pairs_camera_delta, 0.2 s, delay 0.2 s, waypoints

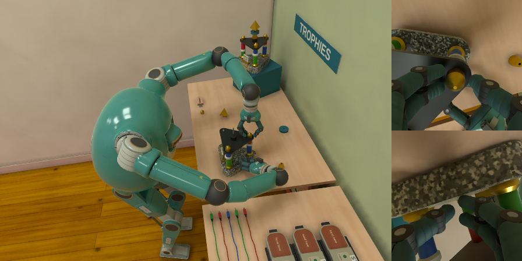R 231 147 1299, -46 -17 87, -89 17 -43, 3, tips 0 -11 146, 12 10 147, -12 10 147. L 254 14 1265, 12 74 67, 94 14 -32, 28, tips 0 23 146, 12 -22 146, -12 -22 146. Base. Camera 1056, -11 -74 -66

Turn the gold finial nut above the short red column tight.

R: position x=+1 y=+3 z=+2 rotation rx=-1.1 ry=+0.5 rz=-0.4 grip=-2 thumb thumb_x=+0 thumb_y=+0 thumb_z=-1 index index_x=+0 index_y=-4 index_z=-1 middle middle_x=+0 middle_y=+0 middle_z=-1 | L: position x=+0 y=+0 z=+0 rotation rx=+0.2 ry=+2.3 rz=+2.4 grip=-14 thumb thumb_x=+0 thumb_y=-8 thumb_z=-1 index index_x=+0 index_y=+7 index_z=+0 middle middle_x=+0 middle_y=+6 middle_z=+0 | base forward=+0 left=+0 turn_left=+0.0
